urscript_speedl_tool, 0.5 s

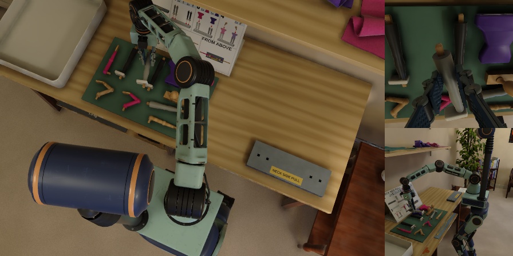R -176 1362 663, -3 98 -22, 99 -1 -15, 22. Base. Camera 1481, 0 96 27, 100 0 0

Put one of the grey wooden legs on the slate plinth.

speedl(in_tool([-0.164, 0.180, -0.087, -0.08, 0.24, -0.98]), a=5)
rq_move(255)
set_base([0.000, 0.000, 0.000])
